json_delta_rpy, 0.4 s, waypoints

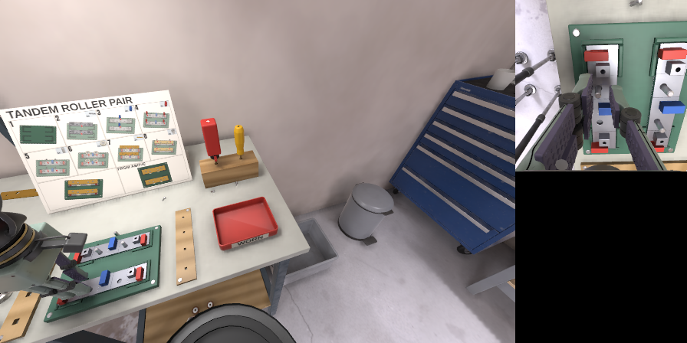R 475 280 61, 0 0 -100, 100 -3 0, 18. Base. Head -18 43. Camera 235 -26 486, 70 -23 -68, -31 -95 0

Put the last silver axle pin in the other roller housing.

{"arm": {"position": {"x": 52.6, "y": -11.4, "z": 17.3}, "rotation": {"roll": 0.2, "pitch": -0.1, "yaw": -31.7}}, "base": {"forward": 0.1, "left": -0.1, "turn_left": 0.0}, "head": {"pan": 0.2, "tilt": 0.0}}
